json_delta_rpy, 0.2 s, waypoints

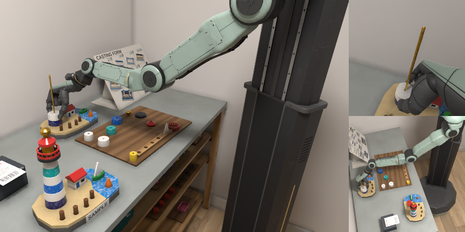R 487 -660 82, 37 16 -91, 42 -91 1, 31, tips 19 21 149, 19 87 150, 8 54 76, -14 52 68. Base. Camera 692 549 634, -51 -74 -43, -84 54 6

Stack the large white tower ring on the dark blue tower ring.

{"arm": {"position": {"x": 0.1, "y": -0.2, "z": -1.1}, "grip": 0.28, "thumb": {"thumb_x": 0.1, "thumb_y": -1.4, "thumb_z": 0.0}, "index": {"index_x": 0.0, "index_y": 1.1, "index_z": 0.0}, "middle": {"middle_x": 0.0, "middle_y": -0.3, "middle_z": 0.2}, "ring": {"ring_x": 0.0, "ring_y": 0.1, "ring_z": 0.0}}, "base": {"forward": -0.1, "left": 0.0, "turn_left": 0.0}}
